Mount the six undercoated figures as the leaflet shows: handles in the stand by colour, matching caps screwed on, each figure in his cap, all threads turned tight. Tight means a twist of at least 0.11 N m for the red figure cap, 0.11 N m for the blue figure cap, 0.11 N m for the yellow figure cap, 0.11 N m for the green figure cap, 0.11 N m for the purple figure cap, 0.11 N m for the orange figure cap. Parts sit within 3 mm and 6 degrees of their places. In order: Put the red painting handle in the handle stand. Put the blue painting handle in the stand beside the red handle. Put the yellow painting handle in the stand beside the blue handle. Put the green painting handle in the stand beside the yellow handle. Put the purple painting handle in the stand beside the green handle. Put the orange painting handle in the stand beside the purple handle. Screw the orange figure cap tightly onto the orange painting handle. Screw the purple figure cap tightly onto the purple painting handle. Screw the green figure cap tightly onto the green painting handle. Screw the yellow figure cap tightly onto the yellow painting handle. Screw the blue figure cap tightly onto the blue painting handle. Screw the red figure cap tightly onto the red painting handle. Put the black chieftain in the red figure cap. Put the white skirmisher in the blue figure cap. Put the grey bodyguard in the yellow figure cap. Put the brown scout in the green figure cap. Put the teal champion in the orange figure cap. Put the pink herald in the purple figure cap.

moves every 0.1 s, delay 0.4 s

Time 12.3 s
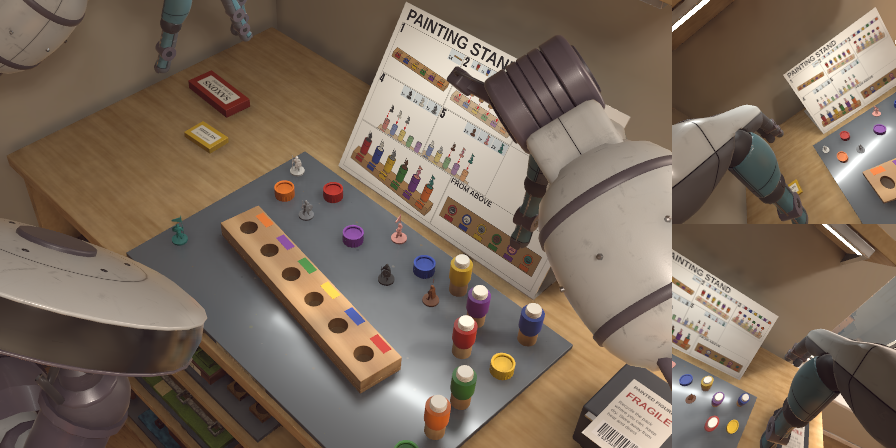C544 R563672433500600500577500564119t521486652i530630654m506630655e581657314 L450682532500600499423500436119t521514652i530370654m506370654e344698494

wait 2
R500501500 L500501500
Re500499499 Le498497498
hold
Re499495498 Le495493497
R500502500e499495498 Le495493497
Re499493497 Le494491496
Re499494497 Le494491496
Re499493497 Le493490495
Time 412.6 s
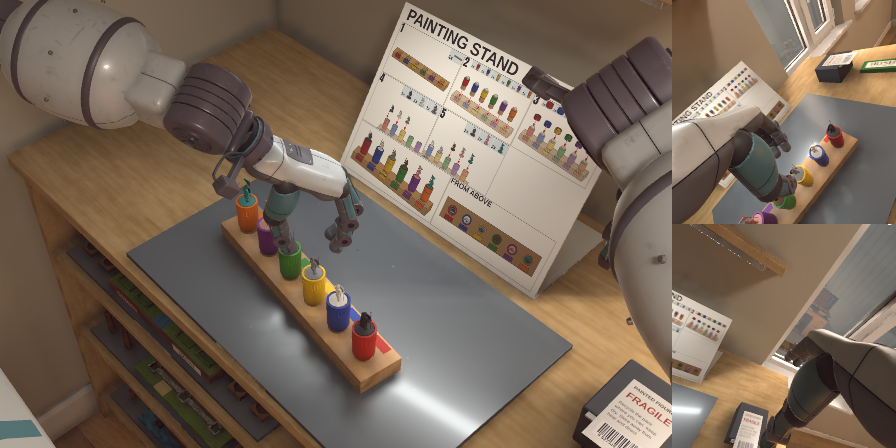C544 R579649405509599508582488556119t521486652i530630654m506630655e564602269 L491709456500600499403499475041t521473653i534412654m509412654e358636489

L500505500
L500511500
L500518500e503505499
L501522501e503506499
L500525501e503509498
L500525500e502511498
L500521499e502509498
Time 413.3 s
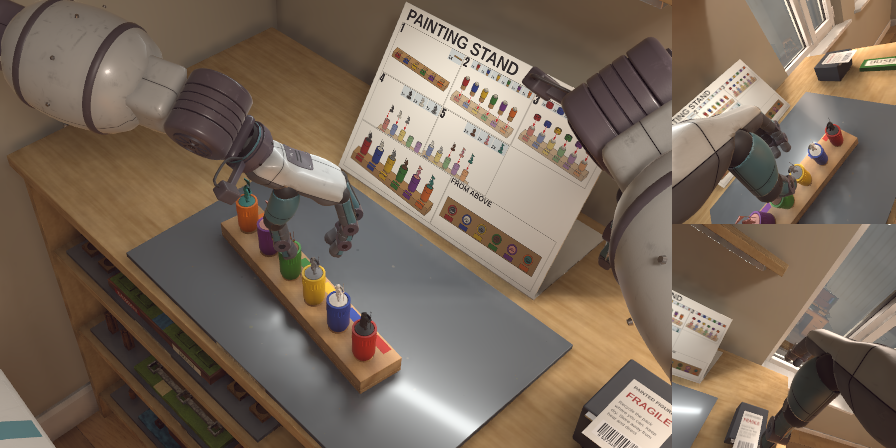C544 R579649405509599508582488556119t521486652i530630654m506630655e564602269 L491712456499600499403499475041t521473653i534412654m509412654e358636489

L500515500
L500509500
L499506499
hold
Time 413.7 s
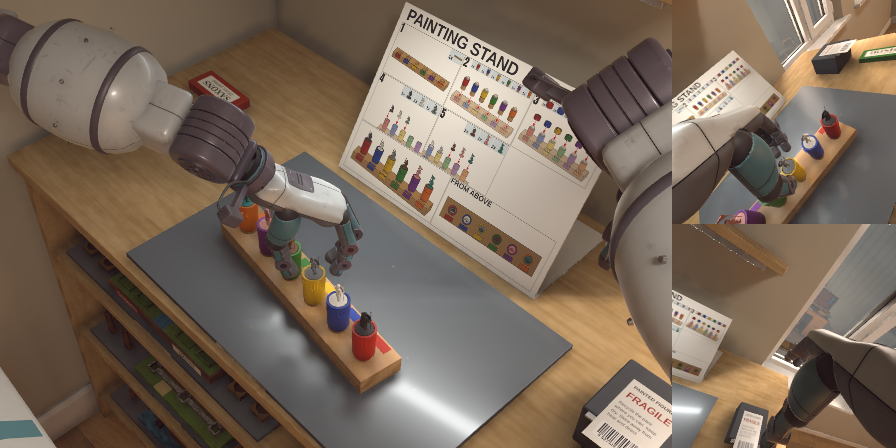C544 R579649405509599508582488556119t521486652i530630654m506630655e564602269 L491722456499600499403499475041t521473653i534412654m509412654e359640489

L500500500
hold
hold
Lt500496500i500503500m500504500
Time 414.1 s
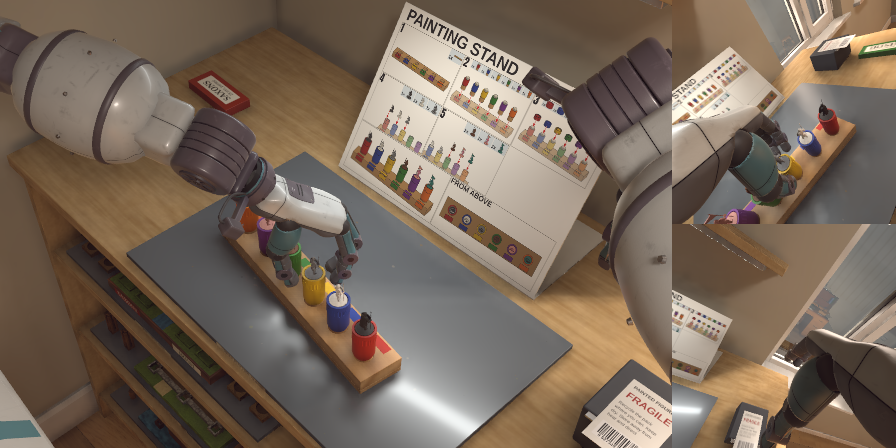C544 R579649405509599508582488556119t521486652i530630654m506630655e564602269 L491725456499600499403499476041t521473653i534412654m509412654e360642488

Lt500493500i500507500m500507500
Li500505500m500505500
Li499505500m500505500
Lt500497500i500505500m500504500
Lt500499500i499500500m500501500
Lt500495499i500500499m500501499
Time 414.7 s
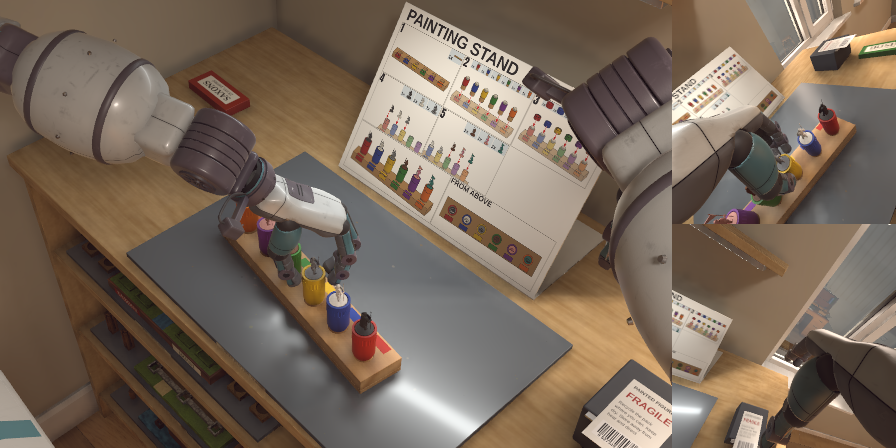C544 R579649405509599508582488556119t521486652i530630654m506630655e564602269 L491725456500600499403499475031t521468653i534416655m509417655e360642488

Lt501494498i499501499
Lt500493499i500504500m499504499
Lt500494499i500504500
L500500500500503500500
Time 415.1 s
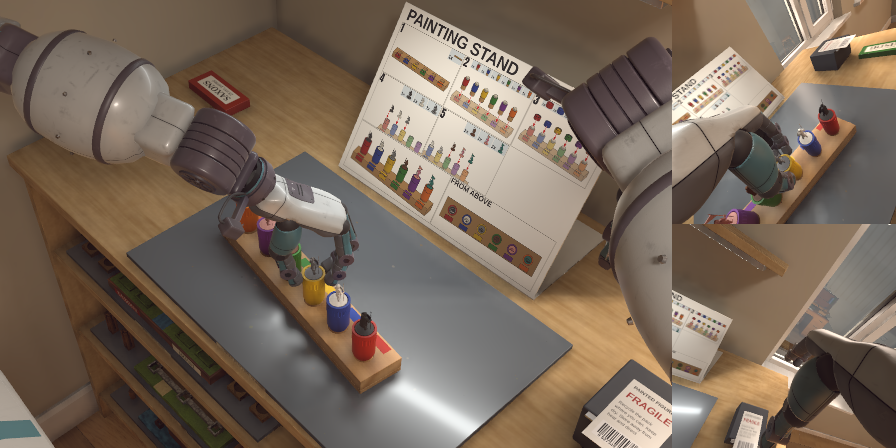C544 R579649405509599508582488556119t521486652i530630654m506630655e564602269 L491725456500600499403499475028t521467653i534419655m509419655e360642488

L500500501500507500500t500493499m500504499
L500500501500510500500
L500500500500510500500
L500500500500508500500
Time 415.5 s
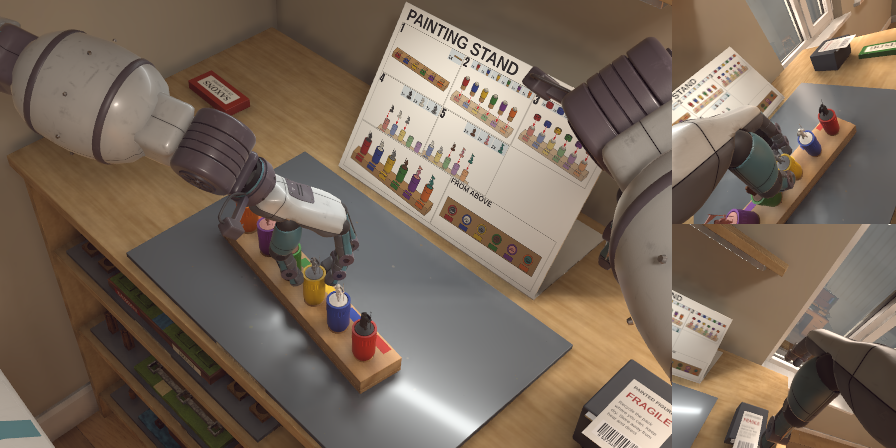C544 R579649405509599508582488556119t521486652i530630654m506630655e564602269 L491725456500600499403499476026t522465653i534420655m509419655e360642488

L500500500500505500500
hold
hold
hold
